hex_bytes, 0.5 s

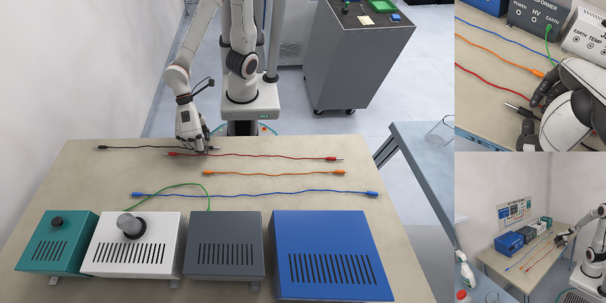R -127 698 540, 26 97 0, -4 1 -100, 12, tips 24 43 154, 25 90 156, 9 62 105, -14 58 94, -30 56 85. Base. Camera 1564, -5 81 58, 100 6 0

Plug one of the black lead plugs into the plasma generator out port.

7DE8549078016EE803EA4800800800800800800800800800800800800800800800800800800
